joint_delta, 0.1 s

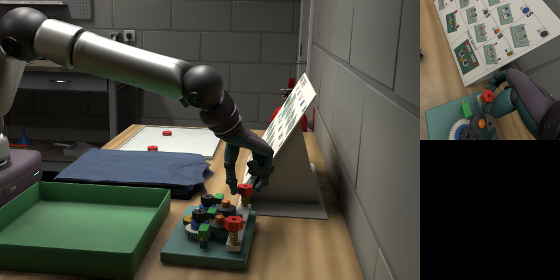R joints 38 52 36 59 3 53 -59, 699 -125 84, 0 0 -100, 78 62 0, 36, tips 15 21 125, 24 72 126, 6 73 125, -10 40 66, -21 39 59. Torso joints 566. Base. Camera 733 -1094 412, -11 97 -24, 99 11 2

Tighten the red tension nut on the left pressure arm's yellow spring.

R499495496509499488507489t500506500i500494500m500495500r500500500l501500500 B500500500
